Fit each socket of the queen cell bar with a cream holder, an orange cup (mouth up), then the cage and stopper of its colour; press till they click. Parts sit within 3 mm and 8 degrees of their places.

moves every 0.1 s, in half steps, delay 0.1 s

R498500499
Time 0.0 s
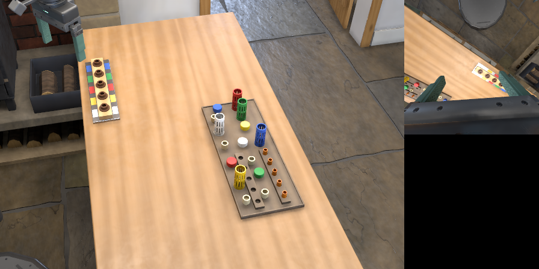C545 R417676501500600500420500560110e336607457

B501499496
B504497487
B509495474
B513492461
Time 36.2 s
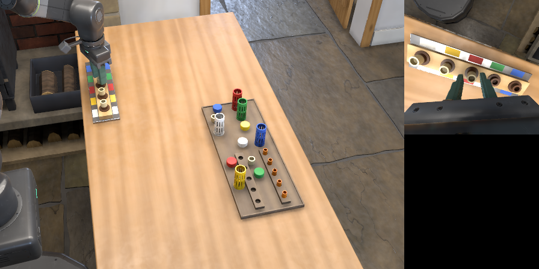C545 R420744559500600500438500579033e383624500

R553446477500490500500
R579460468500488500500
R596476461500488500500
R603490457500488500500
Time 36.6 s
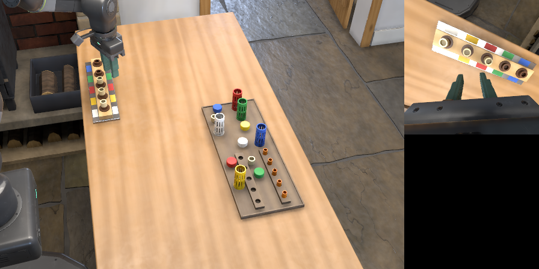C545 R434734553500600500432500574033e387621494

R602500454500486500500
R602506456500486500500
R602508456498488499500
R602510456499488497500
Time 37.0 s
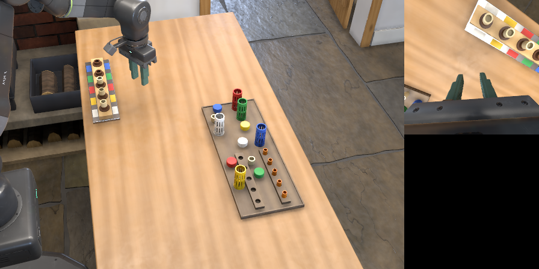C545 R456735543499600500425499566033e398623492

R602512456501486498500
R602512456500486500500
R602514456500488500500
R602516456501488498500
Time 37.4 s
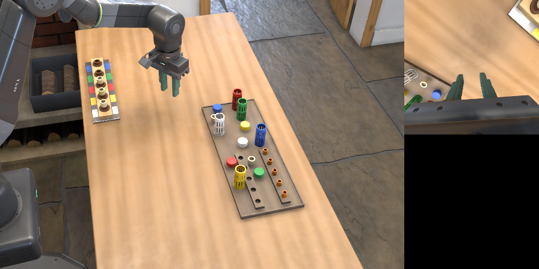C545 R479738534499600500419500558033e411629491

R599516457501486498500
R594516460501488498500
R585516463501490498500
R566518470500492500500
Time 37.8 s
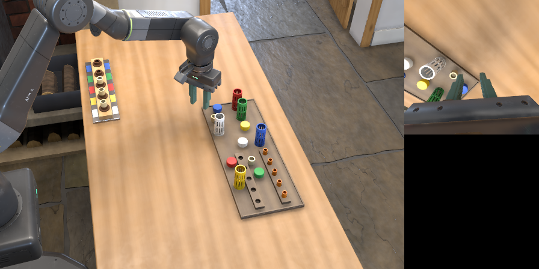C545 R501742525500600500414500551033e425638490

R544516480500494500500
R522510490501496498500
hold
hold
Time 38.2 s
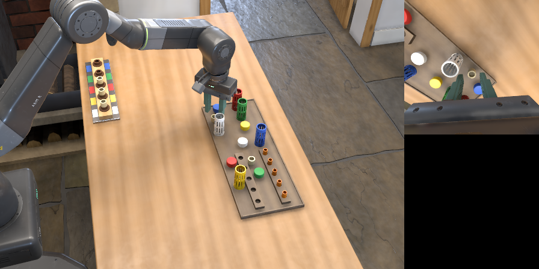C545 R509745521500600500412500547033e433644489

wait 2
R499498497
R499508497
R499526497
R498534499
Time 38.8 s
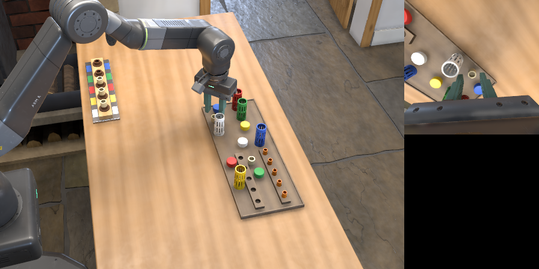C545 R509745521500600500412500547033e433644489

R498524499
R498512499
hold
hold
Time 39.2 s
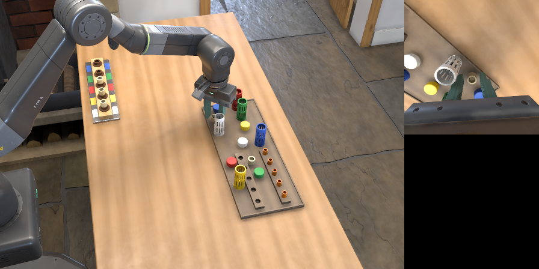C545 R509751521500600500412500547033e434646490

R499498497500500500467
hold
hold
hold
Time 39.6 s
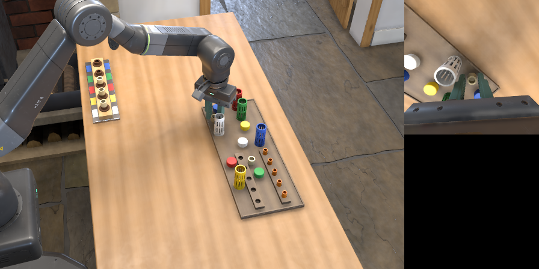C545 R509751521500600500412500547018e435646490

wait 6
R496498499
hold
hold
hold
R496480501
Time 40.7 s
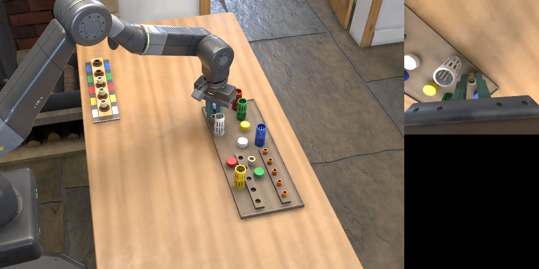C545 R509751521500600500412500547018e434646490

R486464506
R461462519
R436470532
R418476542
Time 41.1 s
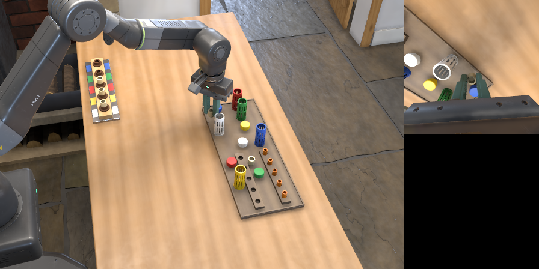C545 R505746523500600500412500547018e430642490

R411482546
R408488547
R406490546
R406492546
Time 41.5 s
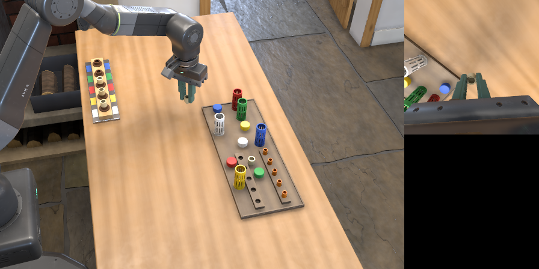C545 R486742534500600500412500547018e418634493

R406492546
R408494547
R408494547
R408494547
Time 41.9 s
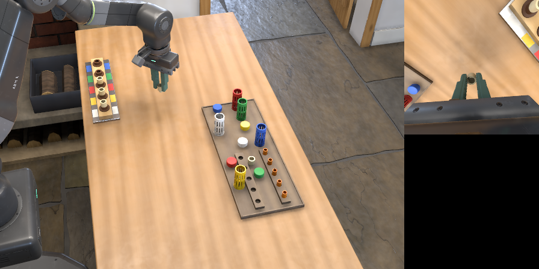C545 R466741545500600500412500547018e407629496

R406494546
R406496546
R408496547
R408496547
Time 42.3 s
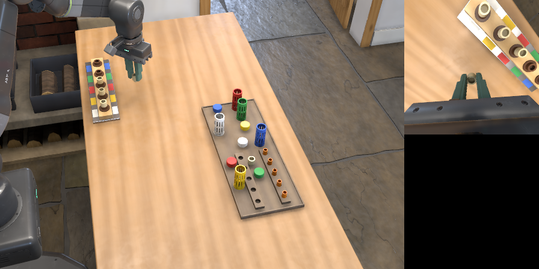C545 R446740556500600500412500547018e396627499

R408498547
R413500544
R421504538
R439506529
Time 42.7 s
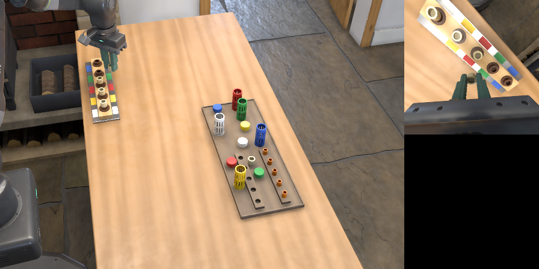C545 R426740567500600500412500547018e386627503

R456508520
R478506510
R493500502
hold
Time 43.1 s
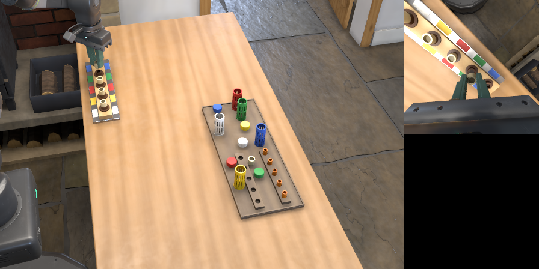C545 R416742572500600500412500547018e382628506

hold
hold
hold
R499510497
R499520497
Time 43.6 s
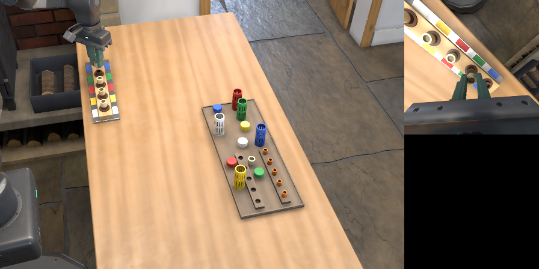C545 R416742572500600500412500547018e382628506

R501518498
R501514498
R501512498
R499516497
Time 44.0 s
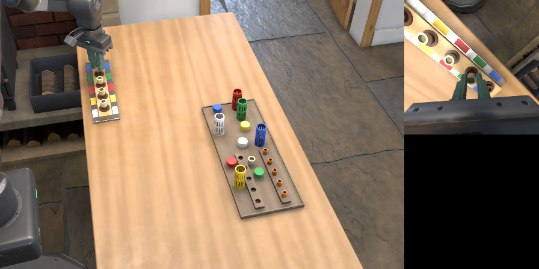C545 R416745572500600500412500547018e382629508

R499522497
R498528499
R498524499
hold
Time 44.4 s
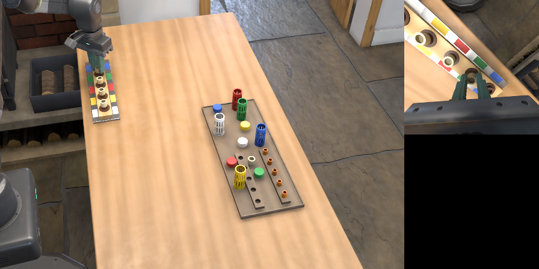C545 R416747572500600500412500547018e382630509

hold
R499512497499500502515
R499504497
R499502497
R498500499500500500500
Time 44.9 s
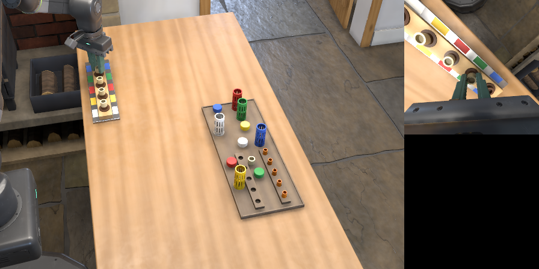C545 R416747572500600500412500547026e382630509

hold
hold
hold
R501498498
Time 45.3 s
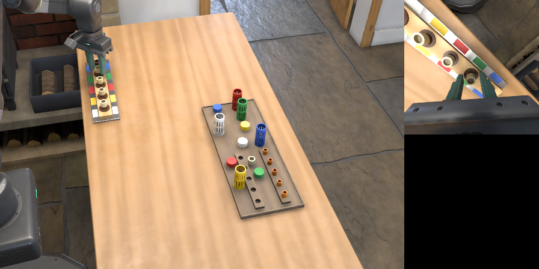C545 R416747572500600500412500547033e382630509

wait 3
R501480498
R504460495
R520444481500498500500
R540440466
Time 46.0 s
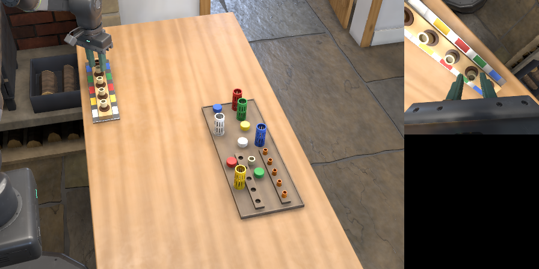C545 R417743572500600500412500547033e382628507

R559448451500498500500
R573464441500496500500
R583478436
R585486434500498500500
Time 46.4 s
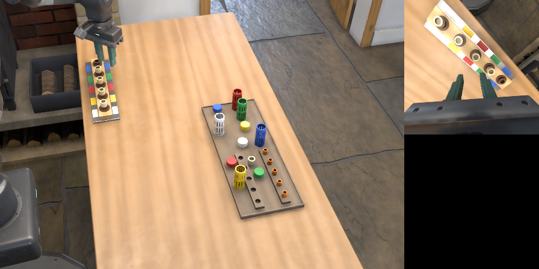C545 R429732562500600500411500545033e386623498

R583492434500498500500
R583494434499496497500
R584498432499496497500
R584502432
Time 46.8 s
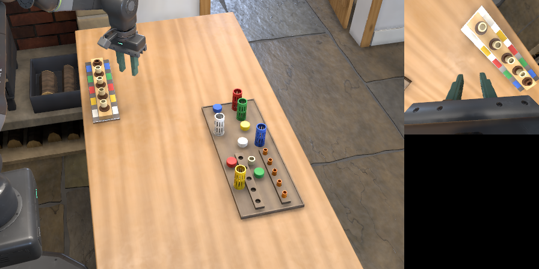C545 R447730548500600500410500543033e394622491

R583502434500498500500
R583504434500496500500
R583506434
R583506434501498498500
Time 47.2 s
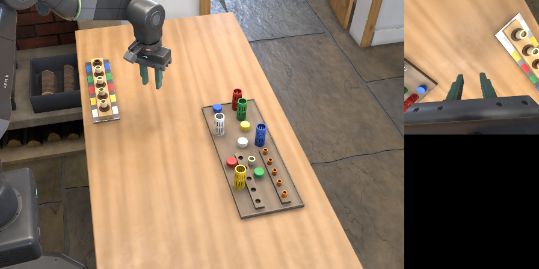C545 R466731533499600500409499541033e403623487

R583506434501496498500
R583508434
R583508434498498499500
R581508433498496499500
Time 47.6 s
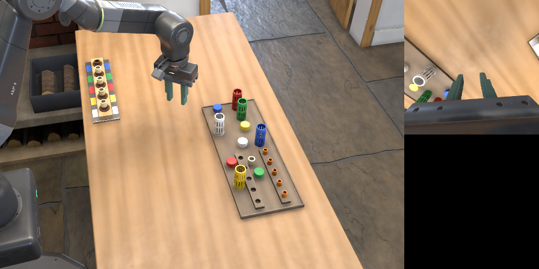C545 R485733519500600501408499539033e414626483

R581510433
R583510434501498498500
R583512434501496498500
R583512436
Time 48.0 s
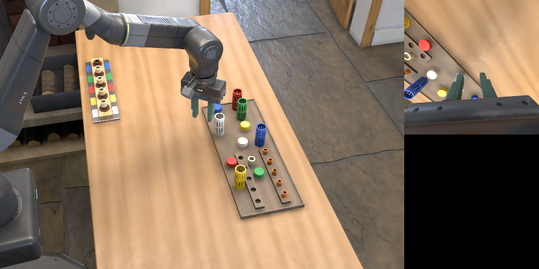C545 R503735504500600500407500537033e426632478

R581514435500498500500
R581516435500496500500
R575518440
R567520447499498497500
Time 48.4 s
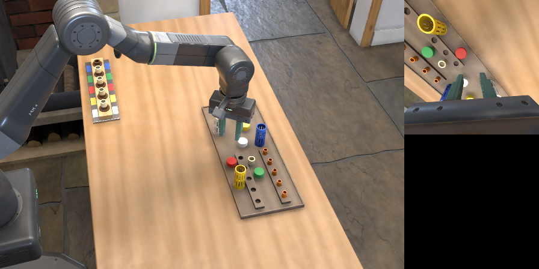C545 R521739490499600500406499534033e439641473

R550522459
R534522473
R517512486500498500500
hold
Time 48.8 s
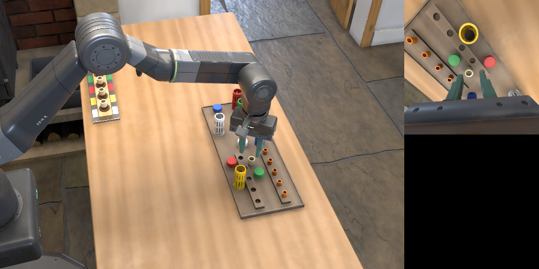C545 R533744480500600500406500533033e448650470

hold
hold
hold
hold
R497500501
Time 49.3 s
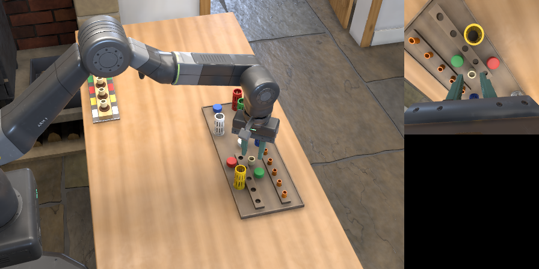C545 R534744480500600500405500532033e448651470

hold
hold
hold
R498516499
R496534499
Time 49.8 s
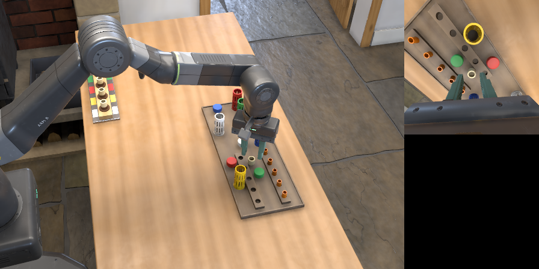C545 R534745480500600500405500532033e448651470

R498532499
R498518499
hold
hold
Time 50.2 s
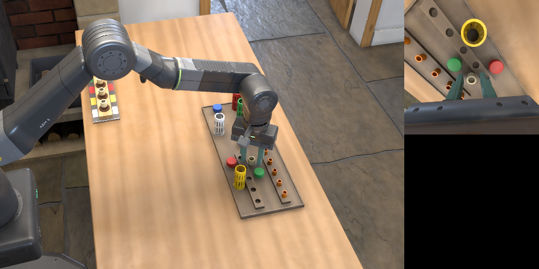C545 R534751480500600500405500532033e450653470

R500498500501500498467
hold
R498498499
hold
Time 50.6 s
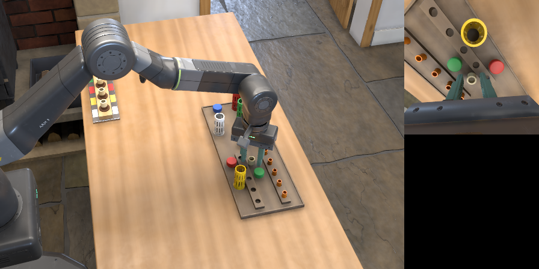C545 R534751480500600500405500532033e450653470

hold
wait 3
R495476503
R489452507
R467438525
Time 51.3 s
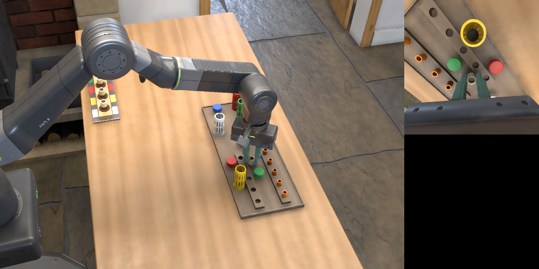C545 R534749480500600500405500532018e449652470

R445440544
R429450560499502502500
R420464567499502502500
R415474570
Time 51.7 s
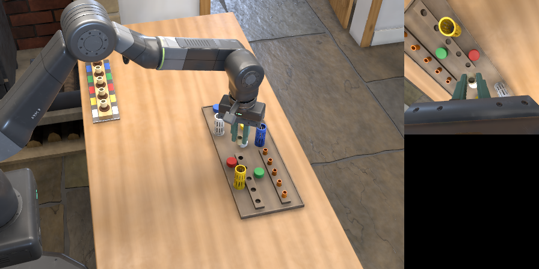C545 R523737489500600500406500533018e439642473

R413478571
R415484572
R415488572
R413490571
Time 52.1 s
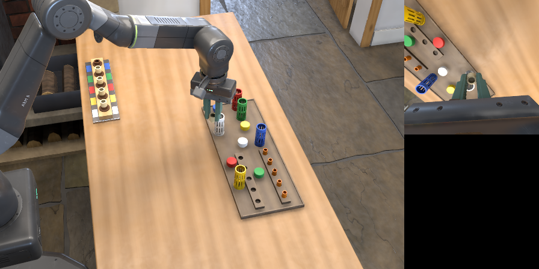C545 R505733505500600500406500533018e426633479

R414492570
R414496570
R413496571502502501500
R413496571
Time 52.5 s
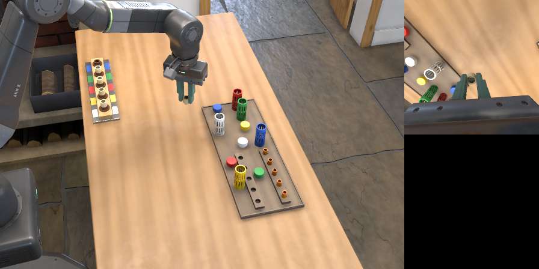C545 R486731521500600500406500533018e415627484

R415498570
R415500570
R413498571
R414500570
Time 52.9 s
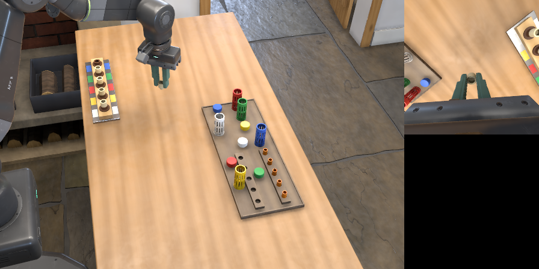C545 R468731538500600500406500534018e405625489

R414502570
R415502570500502500500
R414502570
R414504570
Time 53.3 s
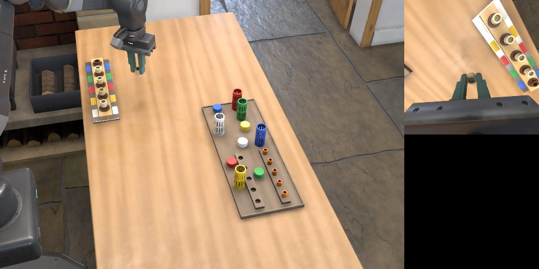C545 R449732554500600500406501535018e396625496

R415506570
R415508570
R416512568
R417516566
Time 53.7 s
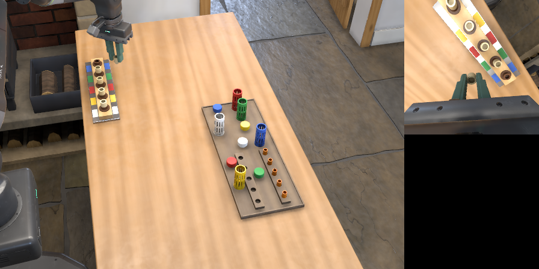C545 R431734571501600499406501535018e387627504

R424522562
R444528545
R464532529
R481520513
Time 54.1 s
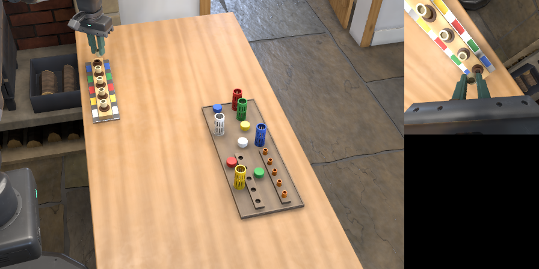C545 R415739584501600499406501535018e381632512

hold
hold
hold
hold
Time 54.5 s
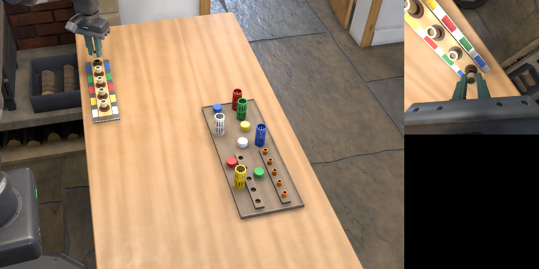C545 R413742586500600500406500535018e380634514

hold
hold
R501498496
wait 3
R501508498
R501516498
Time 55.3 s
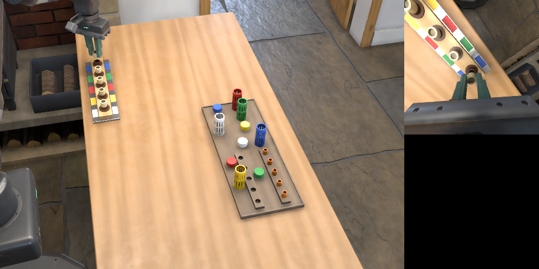C545 R413741586500600500406500535018e380634514

R499518497
R499514497
R499512497
R501516498
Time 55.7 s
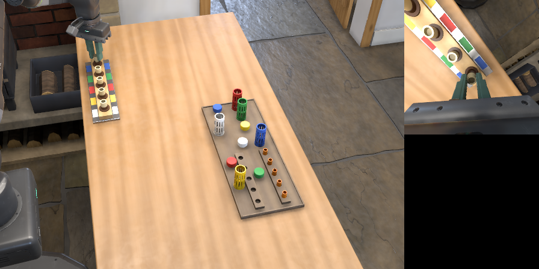C545 R413745586500600500406500535018e381635515

R501522498
R501528498
R501522498
hold
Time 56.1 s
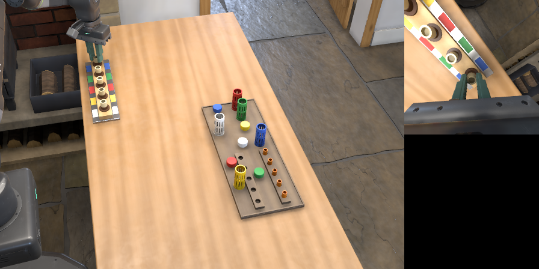C545 R413747586500600500406500535018e381636516

hold
R501512498499502502515
R501504498
R501502498500500500500
hold
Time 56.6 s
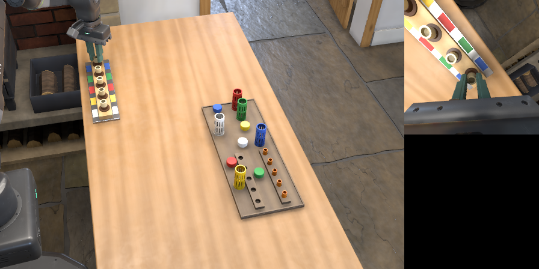C545 R413747586500600500406500535018e381636516

hold
hold
hold
hold
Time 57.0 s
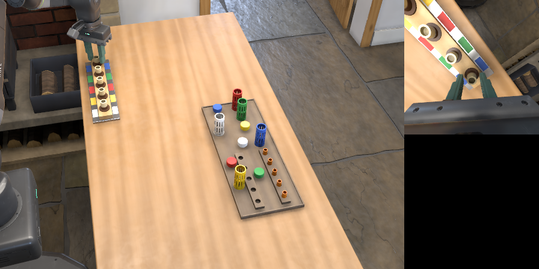C545 R413747586500600500406500535033e381636516

hold
R501476496
R507456492500500500492
R527448473
R553452451500502500500
